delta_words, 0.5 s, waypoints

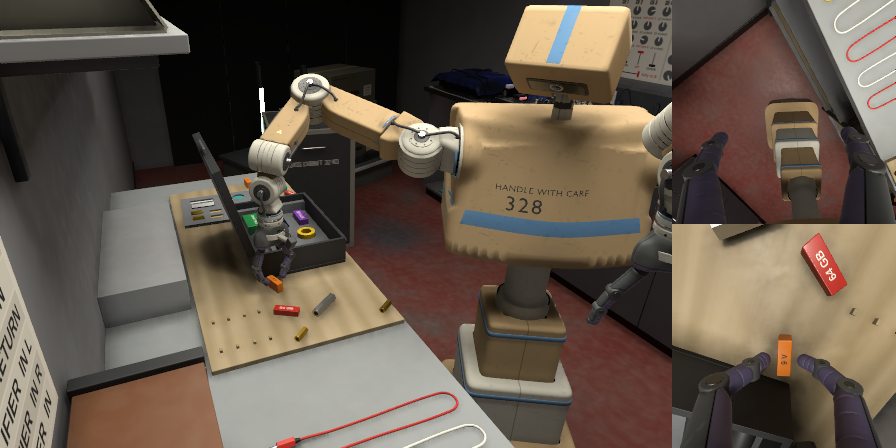R -155 639 997, 0 100 0, -75 0 -66, 31, tips 0 -24 146, 0 23 147. L 468 458 586, 0 100 0, -99 0 14, 126, tips 0 75 146, 0 -74 147. Base. Camera 686, 0 45 90, 100 1 0

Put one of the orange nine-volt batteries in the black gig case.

R down 6 tipaway 0 close 13t500512500i500488500 L right 0 B501500500
